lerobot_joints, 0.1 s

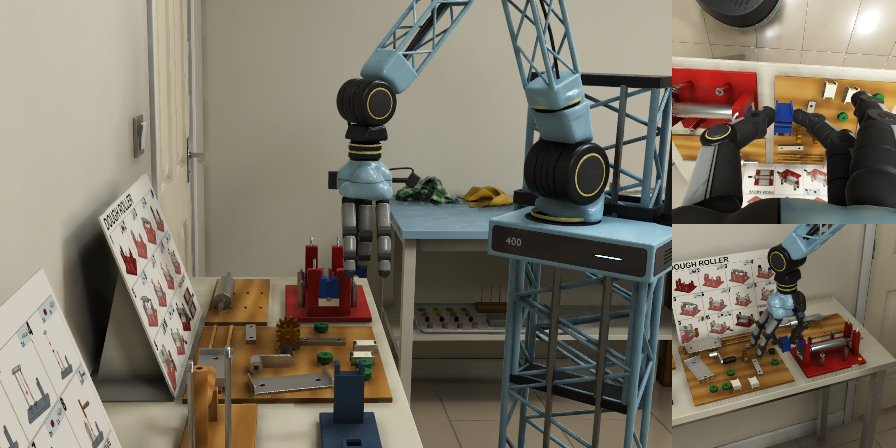R joints 20 17 1 120 0 43 -60, 563 -175 1019, 1 0 -100, 75 66 1, 20, tips 0 -23 175, 30 96 176, 0 20 177, -30 96 176. Torso joints 496. Base. Camera 1805 712 1404, -78 -59 -21, -61 79 2
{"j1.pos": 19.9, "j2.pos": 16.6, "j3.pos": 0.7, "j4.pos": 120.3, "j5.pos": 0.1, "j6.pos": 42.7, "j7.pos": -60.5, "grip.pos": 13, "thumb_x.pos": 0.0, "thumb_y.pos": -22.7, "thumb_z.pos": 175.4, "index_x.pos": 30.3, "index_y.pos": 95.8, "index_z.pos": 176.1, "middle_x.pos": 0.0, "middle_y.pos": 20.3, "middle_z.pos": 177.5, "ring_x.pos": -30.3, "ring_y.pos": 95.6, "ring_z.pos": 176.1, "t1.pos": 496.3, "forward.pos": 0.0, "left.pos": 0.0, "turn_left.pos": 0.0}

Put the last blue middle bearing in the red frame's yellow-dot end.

{"j1.pos": 22.5, "j2.pos": 13.7, "j3.pos": 0.0, "j4.pos": 120.2, "j5.pos": 0.4, "j6.pos": 46.0, "j7.pos": -63.9, "grip.pos": 3, "thumb_x.pos": 0.0, "thumb_y.pos": -12.4, "thumb_z.pos": 171.8, "index_x.pos": 30.3, "index_y.pos": 96.3, "index_z.pos": 175.5, "middle_x.pos": 0.0, "middle_y.pos": 4.3, "middle_z.pos": 171.0, "ring_x.pos": -30.3, "ring_y.pos": 95.1, "ring_z.pos": 176.4, "t1.pos": 496.2, "forward.pos": -0.1, "left.pos": 0.0, "turn_left.pos": 0.0}
